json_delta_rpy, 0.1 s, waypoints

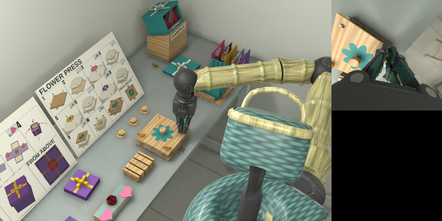R 615 -253 867, 0 0 -100, -77 -63 0, 7. Base. Camera -290 462 2143, 57 -40 -72, -57 -82 0

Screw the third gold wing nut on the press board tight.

{"arm": {"position": {"x": -0.1, "y": 0.8, "z": -0.2}, "rotation": {"roll": 0.1, "pitch": 0.0, "yaw": -14.4}, "grip": 0.00}, "base": {"forward": 0.2, "left": 0.0, "turn_left": 0.0}}
